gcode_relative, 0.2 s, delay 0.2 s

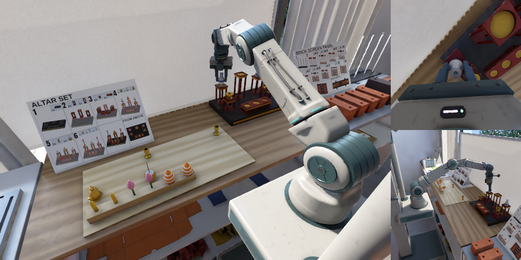R 766 -107 174, 15 -13 -98, -64 -77 0, 35. Base. Camera -99 413 587, 74 -30 -60, -41 -91 -6

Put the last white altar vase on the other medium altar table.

G91 G1 X-0.8 Y-0.3 Z-7.4 A0.0 B0.0 C0.0 S31.4
